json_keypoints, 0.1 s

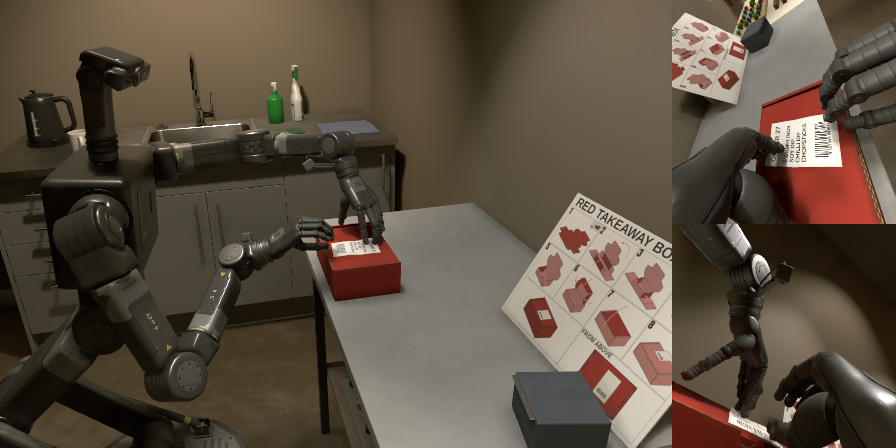R 498 -10 969, 94 7 -34, 35 -6 94, 20, tips 15 28 125, 21 63 125, 4 64 126, -13 63 121, -28 66 109. L 579 58 953, -5 9 -99, -46 88 10, 96, tips 15 12 123, 20 -102 125, 3 -113 124, -13 -106 121, -28 -104 102. Base. Camera 383 -1201 1530, 11 91 -40, 99 -13 -3
{"right": {"points": [385.8, -17.9, 1010.1, 491.2, -8.3, 950.1, 505.2, -10.8, 987.8], "thumb": [15.3, 27.8, 124.5], "index": [21.1, 62.7, 125.1], "middle": [3.9, 63.6, 125.5], "ring": [-12.7, 63.5, 121.5], "little": [-27.5, 65.8, 109.4]}, "left": {"points": [584.7, 47.0, 1072.3, 552.4, 109.1, 958.9, 606.1, 7.0, 946.9], "thumb": [14.8, 12.4, 122.9], "index": [20.5, -101.9, 125.4], "middle": [2.6, -113.2, 123.9], "ring": [-12.9, -106.4, 121.5], "little": [-28.3, -104.4, 102.2]}, "base": [0.0, 0.0, 0.000]}

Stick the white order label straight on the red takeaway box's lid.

{"right": {"points": [373.0, -19.5, 1009.7, 478.6, -10.0, 950.6, 491.9, -12.4, 985.9], "thumb": [15.3, 30.8, 124.5], "middle": [3.9, 63.7, 125.5], "ring": [-12.9, 63.4, 121.4]}, "left": {"points": [586.7, 45.4, 1063.5, 551.4, 110.7, 952.9, 604.9, 9.1, 936.6], "thumb": [14.7, 12.5, 123.3], "index": [20.6, -106.5, 123.4], "middle": [2.9, -107.9, 126.1], "ring": [-12.8, -106.4, 121.5], "little": [-28.6, -104.8, 102.2]}, "base": [0.0, 0.1, 0.000]}
